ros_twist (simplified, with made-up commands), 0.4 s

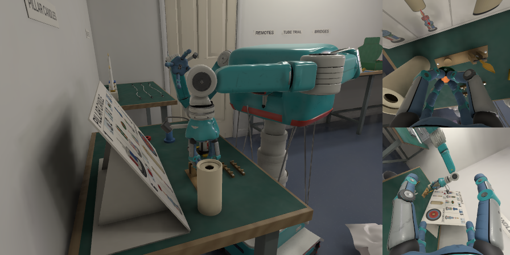R 410 -159 266, 35 93 -7, 90 -32 31, 126, tips 0 -73 123, 72 0 123, 0 72 123, -72 0 123. L 616 226 73, 1 4 -100, 20 -98 -3, 12, tips 0 11 120, 12 0 122, 0 -15 122, -13 0 122. Camera 941 646 366, -54 -77 -34, -82 58 -3

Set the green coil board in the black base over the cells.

right_twist: {linear: {x: 0.000, y: 0.000, z: 0.000}, angular: {x: 0.00, y: 0.00, z: 0.00}}
right_gripper: {position: 0.126}
right_thumb: {thumb_x: 0.000, thumb_y: 0.000, thumb_z: 0.000}
right_index: {index_x: 0.000, index_y: 0.000, index_z: 0.000}
right_middle: {middle_x: 0.000, middle_y: 0.000, middle_z: 0.000}
right_ring: {ring_x: 0.000, ring_y: 0.000, ring_z: 0.000}
left_twist: {linear: {x: -0.109, y: -0.089, z: 0.061}, angular: {x: 0.00, y: 0.00, z: 0.11}}
left_gripper: {position: 0.000}
left_thumb: {thumb_x: 0.000, thumb_y: 0.004, thumb_z: 0.003}
left_index: {index_x: 0.000, index_y: 0.000, index_z: 0.000}
left_middle: {middle_x: 0.000, middle_y: 0.000, middle_z: 0.000}
left_ring: {ring_x: 0.000, ring_y: 0.000, ring_z: 0.000}
